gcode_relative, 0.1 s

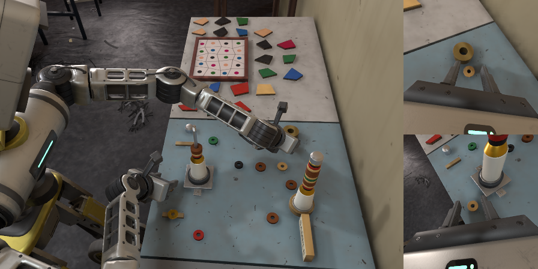R 328 113 50, 26 66 -71, 93 -37 0, 46. L 679 296 42, 44 55 -71, 78 -62 0, 47. Base. Camera 535 -427 848, -12 66 -74, 99 11 -5

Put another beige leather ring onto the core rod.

T2 G91 G1 X0.8 Y0.6 Z-8.1
